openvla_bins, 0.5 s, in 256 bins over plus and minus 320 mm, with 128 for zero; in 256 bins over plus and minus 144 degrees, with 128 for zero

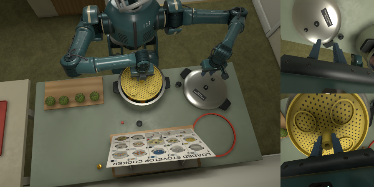R 7 -79 1042, -1 34 94, 99 -10 5, 25. L 355 -106 1038, -1 34 94, -99 12 -5, 34. Base. Camera 1962, 1 -34 -94

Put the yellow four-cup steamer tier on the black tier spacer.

129 129 133 128 128 128 37 128 128 128 128 128 128 79 128 128 128
